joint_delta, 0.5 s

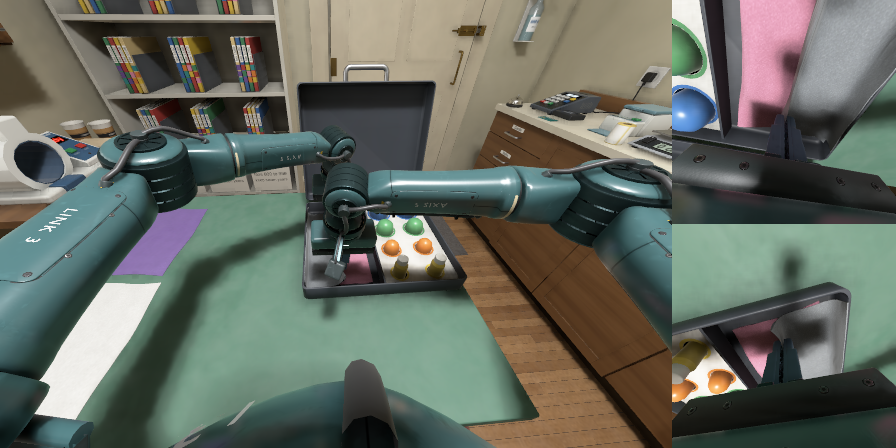R joints 92 13 -94 101 -99 83 -100, 428 29 43, 19 4 -98, -16 99 1, 2. L joints 95 11 -102 63 -91 77 -118, 603 57 40, 20 3 -98, -16 99 0, 2. Torso joints 261. Base. Head 6 40. Camera 114 8 418, 76 7 -65, 10 -100 0

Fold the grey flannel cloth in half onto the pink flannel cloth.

R495557493533492490478498 L487437502430500500494498 B500500500
